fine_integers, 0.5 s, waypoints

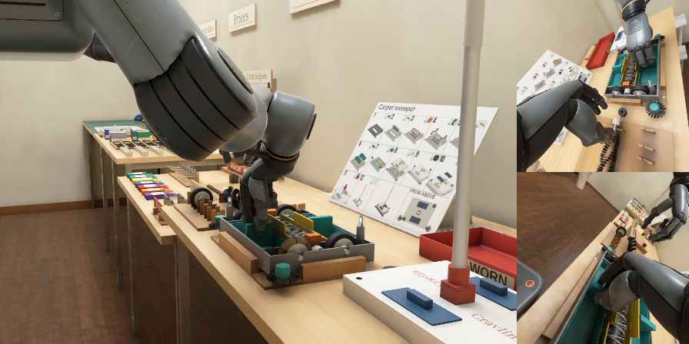R 401 19 884, 0 -1 -100, -3 100 -1, 9, tips 17 35 123, 25 60 125, 6 60 124, -13 40 66. L 447 260 973, 0 0 -100, -68 73 0, 38, tips 17 -20 123, 26 -74 124, 6 -74 124, -13 -40 67. Base. Camera 82 -846 1130, 34 92 -16, 94 -35 0
40129,1927,88357,-485,31391,-95,870,1686,3450,12302,2465,5982,12471,560,5959,12436,-1312,4030,6608,44683,25960,97321,11523,-29193,-57,3782,1660,-1974,12348,2606,-7449,12423,560,-7364,12439,-1312,-4044,6671,0,0,0

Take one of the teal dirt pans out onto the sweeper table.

40106,1862,89486,-486,31391,-101,0,1895,5294,11628,2365,4974,12068,560,4938,12028,-1317,4032,6087,44687,25962,97320,11523,-29192,-57,3777,1666,-1950,12349,2603,-7454,12420,560,-7369,12435,-1318,-4044,6682,7,0,0
